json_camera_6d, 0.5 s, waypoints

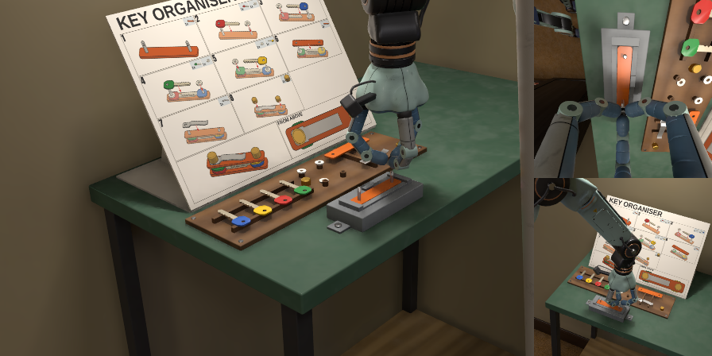R 174 -20 1052, 6 90 44, -28 -41 87, 8, tips 0 -12 132, 11 6 132, -11 6 132. Base. Camera 495, -6 -90 -43
{"arm": {"position": [0.174, -0.020, 1.052], "rotation": [-0.957, 0.178, -0.230, -0.284, -0.405, 0.869], "gripper": 0.008, "thumb": [0.000, -0.012, 0.132], "index": [0.011, 0.006, 0.132], "middle": [-0.011, 0.006, 0.132]}, "base": [0.000, 0.000, 0.000]}

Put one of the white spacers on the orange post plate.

{"arm": {"position": [0.175, -0.016, 1.053], "rotation": [-0.956, 0.178, -0.231, -0.285, -0.400, 0.871], "gripper": 0.000, "thumb": [0.000, -0.009, 0.130], "index": [0.007, 0.004, 0.130], "middle": [-0.007, 0.004, 0.130]}, "base": [0.000, 0.000, 0.000]}
